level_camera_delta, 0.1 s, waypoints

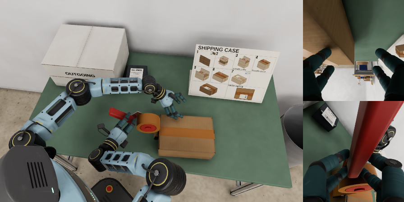R -120 842 400, 43 23 87, 53 -85 -4, 15, tips 19 -12 129, 19 19 132, -19 15 130, -19 -17 129. L 119 932 500, 68 71 -18, 24 2 97, 76, tips 19 46 131, 19 -46 131, -19 -45 131, -19 46 131. Base. Camera 1062, -2 86 51, 100 2 0

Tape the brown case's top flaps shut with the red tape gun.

R501515500499500495485t499521490i500458473m500464475r500539475 L500505501502500500497t500500500i500503501m500500500r500500500 B500500500
